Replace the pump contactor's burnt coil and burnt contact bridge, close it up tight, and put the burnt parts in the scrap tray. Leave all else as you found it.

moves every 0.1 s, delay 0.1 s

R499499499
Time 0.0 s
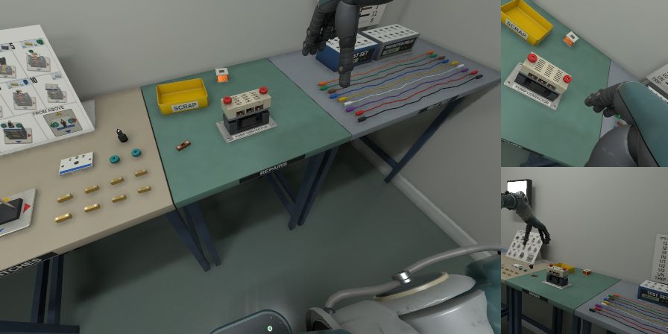C551 R531546340500600500468500595096t515488623i521606624m504606625r487607622l472604602e604509267

B504498500
B515491499
B529483499
B539477499
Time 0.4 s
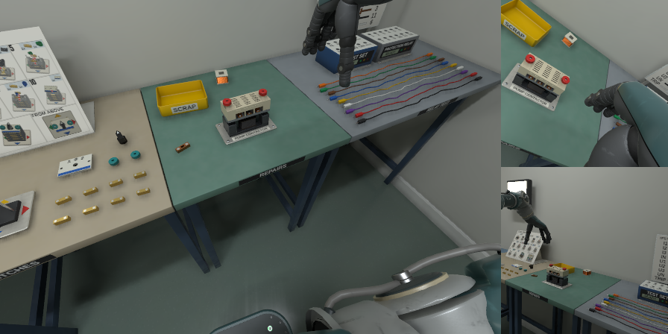C551 R532546341500600500468500595096t515488623i521606624m504606625r487607622l472604602e605509269

R500503505 B543476499
B539478499
B528484499
B513492499
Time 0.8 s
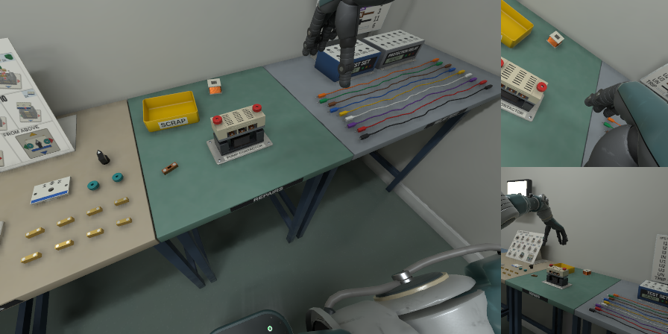C552 R531547340500600499468501595096t515488623i521606624m504606625r487607622l472604602e604509264

hold
hold
hold
hold
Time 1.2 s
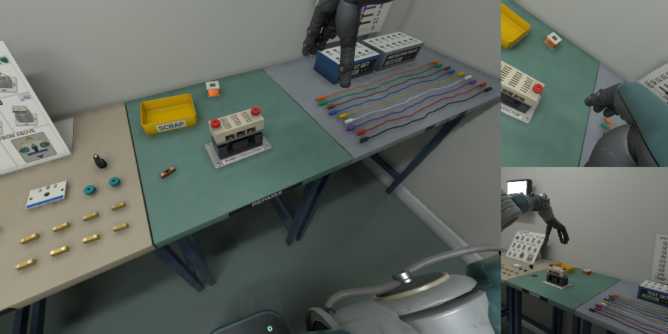C551 R531546340500600500468500595096t515488623i521606624m504606625r487607622l472604602e605509267

hold
hold
hold
hold
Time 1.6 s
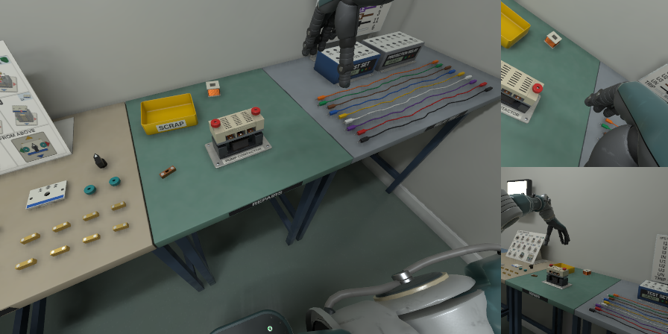C551 R531547340500600499468501595096t515488623i521606624m504606625r487607622l472604602e604509267

hold
R499500499i498500500m500487500r500495501
Ri496500500m500461491r500472499l501485506
Ri495500500m501444468r501441477l505454502
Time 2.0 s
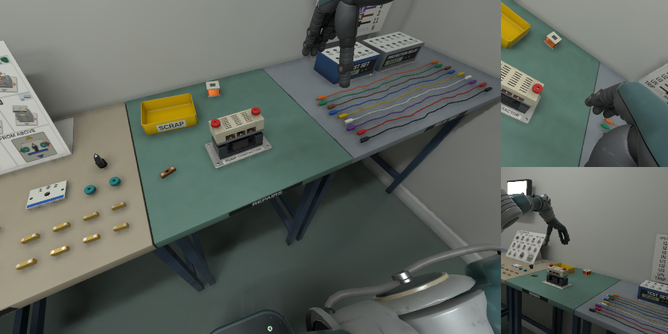C551 R531546340500600500468500595096t515488623i520606624m504597625r487602622l472604603e604509267

Rm502456454r502443452l507438477
Ri498500500m502480462r504469449l505456453
Rl502485461
Rm500499494l501500480
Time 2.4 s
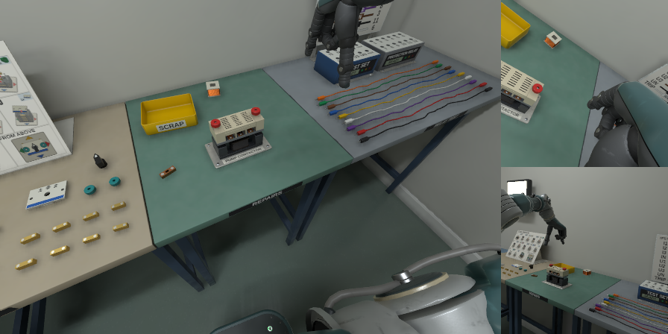C551 R531547340500600500468500595072t515488623i516605624m506544578r490540572l478538571e604509267

Rr500501497
Rm500500499l501500498
R500498501501501501500l500500499
R502497505503502503500l500500499
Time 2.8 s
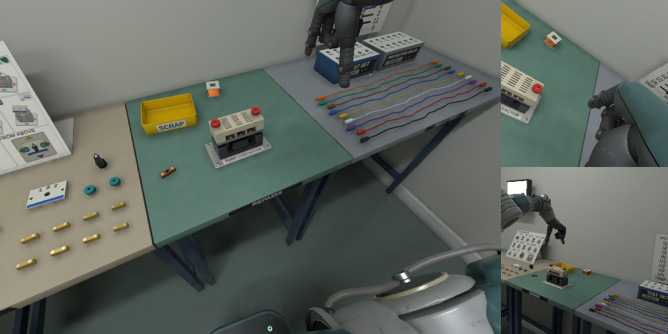C551 R531546341500600500468500595072t515488623i515606624m506544574r490540566l479539560e604509267

R504495510506503505500e506508497
R507493516508504506500e508510495
R509491521510506509500e509512495
R511489525513506511500e511516495
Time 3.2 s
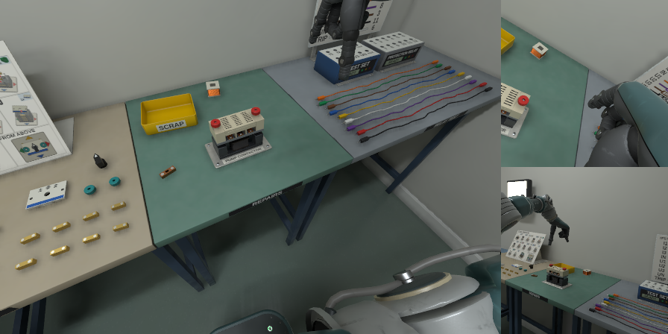C551 R533544347492599509473489596072t515488623i515606624m506544574r490541566l479539560e606511266

R513487527515506513500e513520494
R514485528517506514500e514524495
R515482529518506516500e514526496
R515481529520504517500e513528497
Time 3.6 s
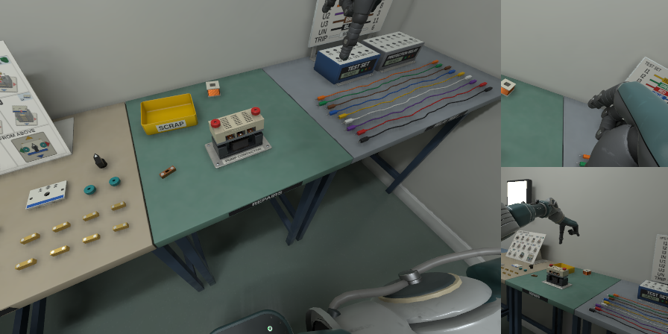C551 R539537362472590535488461591072t515488623i515606624m506544574r490541566l479539560e612521264

R515481527521502517500e513531497
R513481524521500517500e512534500
R509481520520498517500e510536504
R505483517520495517500e507537508
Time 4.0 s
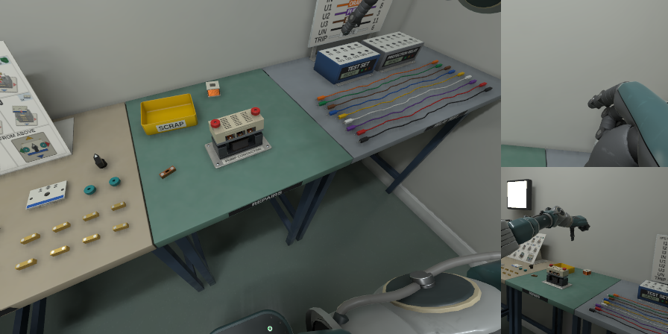C551 R544530372455570556500438578072t515488623i515606624m506544574r490541566l479539560e615530263

R500486514520492515500e505535509
R494489510518490512500
R487493507516488510500
R479496504514485507500
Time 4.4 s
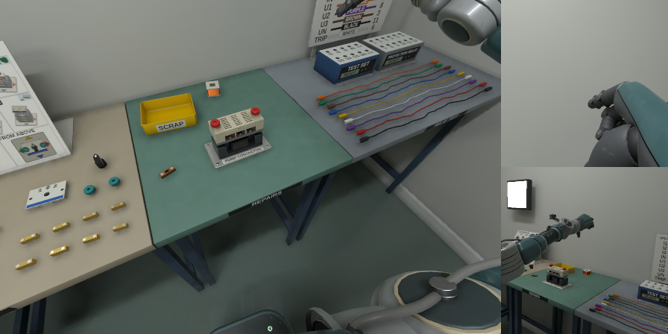C551 R541523379433539563507418557072t515488623i515606624m506544574r490541566l479539560e617548270

R471501501513482504500
R464506498511481500500
R456511494509478496500
R448515489507476492500
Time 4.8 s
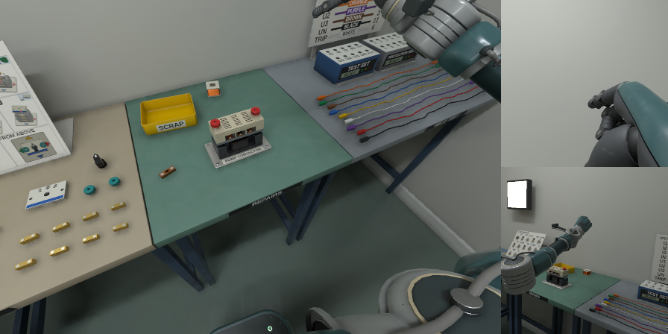C551 R529524378419529551497411545072t515488623i515606624m506544574r490541566l479539560e614556277

R446523486505476489500e484503530
R447527483504477485500e483496529
R451531481502478481500e482493528
R456536482500479477500
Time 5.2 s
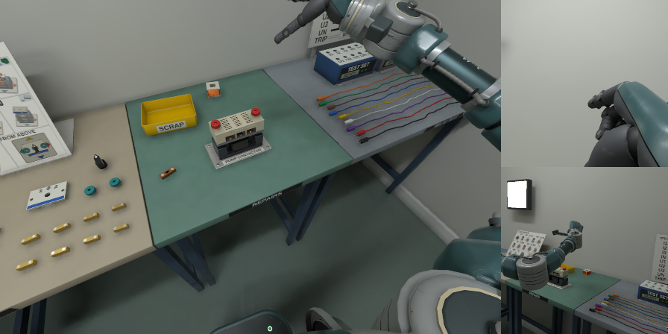C551 R506535371412542523467411532072t515488623i515606624m506544574r490541566l479539560e607558290

R463537484500482475500
R471538486499485473500
R481537489499488471500e481477519
R490535493499491471500e483474515
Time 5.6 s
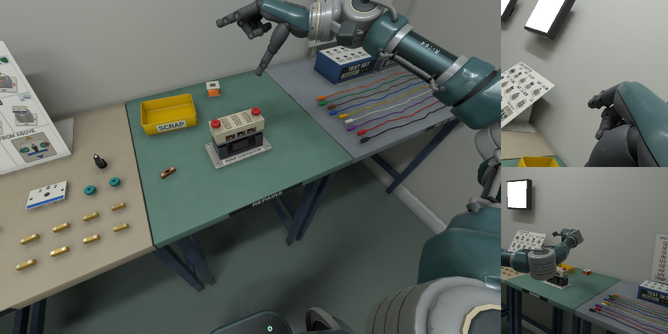C552 R492553364430571502430431520072t515488623i515606624m506544574r490541566l479539560e599554301

R498531497500494472500e484475512
R504528500500497473500
R508521503500500474500
R511517505500501476500
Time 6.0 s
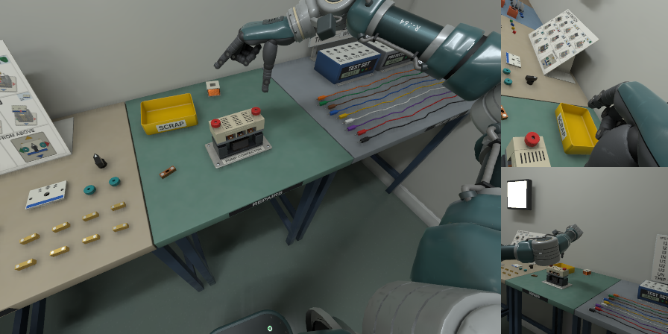C552 R494566363464593497408465514072t515488623i515606624m506544574r490541566l479539560e592543306

R513512505501502479500e489481504
R513508505501503483500e492483502
R511504504502503486500e494487501
R509503503501502490500e495491501
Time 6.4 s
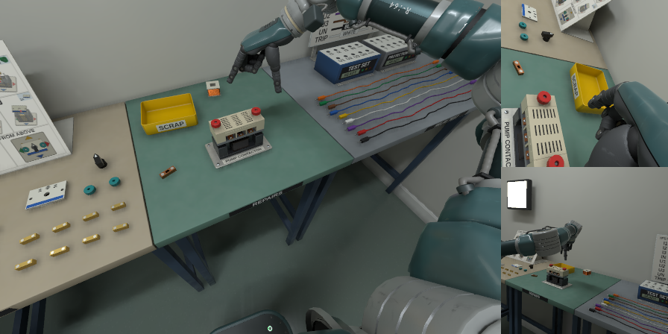C552 R501572366491600499402492518072t515488623i515606624m506544574r490541566l479539560e588536308

R506502502501502493500
hold
hold
R499499498
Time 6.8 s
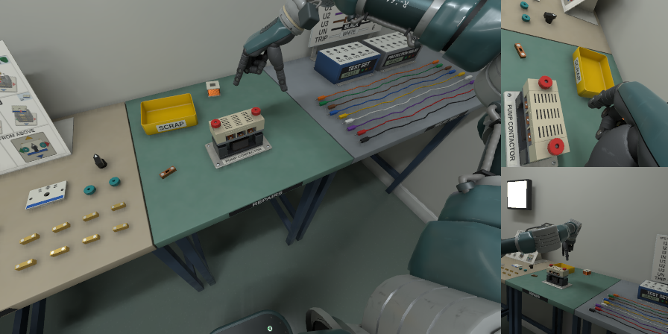C552 R503572368500600500402500520072t515488623i515606624m506544574r490541566l479539560e586532309

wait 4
R499499497
hold
R499499497
hold
